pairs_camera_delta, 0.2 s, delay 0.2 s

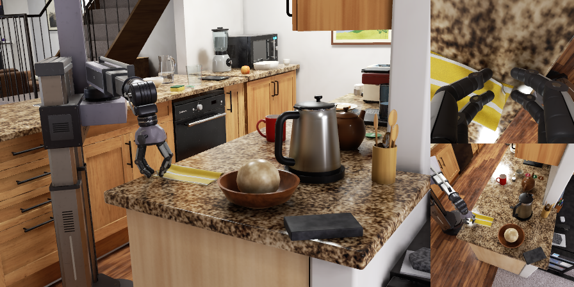R -185 86 1559, 13 96 24, -98 9 19, 24, tips 18 -20 147, 18 19 147, -18 20 147, -18 -20 147. Camera 1405, -4 -97 -25

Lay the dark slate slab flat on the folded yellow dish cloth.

position x=-24 y=+1 z=+2 rotation rx=+0.8 ry=-1.2 rz=+4.5 grip=+1 thumb thumb_x=+0 thumb_y=+0 thumb_z=+0 index index_x=+0 index_y=+0 index_z=+0 middle middle_x=+0 middle_y=+0 middle_z=+0 ring ring_x=+0 ring_y=-1 ring_z=+0
